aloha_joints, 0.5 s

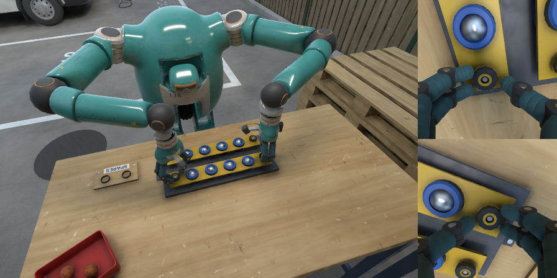R joints 91 49 -78 100 89 -82 136, 459 -103 907, 0 -1 -100, 42 -91 1, 27, tips 0 -22 144, 12 23 146, -12 21 146. L joints 83 63 -73 106 -92 83 -133, 457 206 909, 0 0 -100, -97 24 0, 29, tips 0 23 145, 12 -23 146, -12 -23 146. Torso joints 472. Base. Camera 924 -73 1493, -70 14 -70, 24 97 -5
[1.456, 1.106, -1.265, 1.844, -1.602, 1.456, -2.329, 0.23, 0.000, 0.023, 0.145, 0.012, -0.023, 0.146, -0.012, -0.023, 0.146, 1.594, 0.850, -1.367, 1.749, 1.551, -1.439, 2.372, 0.21, 0.000, -0.022, 0.144, 0.012, 0.023, 0.146, -0.012, 0.021, 0.146, 0.472, 0.000, 0.000, 0.000]

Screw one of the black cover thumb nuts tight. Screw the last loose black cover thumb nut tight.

[1.466, 1.097, -1.273, 1.830, -1.591, 1.456, -1.150, 0.25, 0.000, 0.025, 0.145, 0.012, -0.024, 0.146, -0.012, -0.023, 0.146, 1.600, 0.856, -1.373, 1.754, 1.560, -1.437, 1.194, 0.24, 0.000, -0.024, 0.145, 0.012, 0.023, 0.146, -0.012, 0.023, 0.146, 0.473, 0.000, 0.000, 0.000]
